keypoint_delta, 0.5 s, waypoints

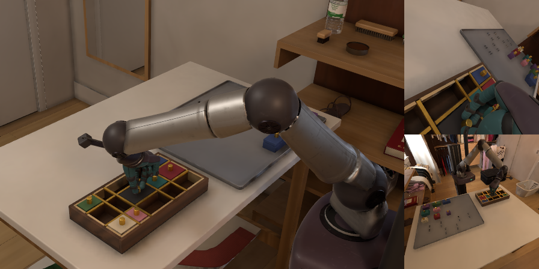R -114 815 1045, 3 100 -2, 27 1 96, 7, tips 15 35 125, 24 57 126, 6 58 126, -10 42 59, -22 41 54. Base. Camera 880, 3 53 85, 100 -6 0

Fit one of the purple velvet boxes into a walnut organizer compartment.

R553463583488500483511500518t500491499i500511499m500511499r500498503l501498502 B500500500
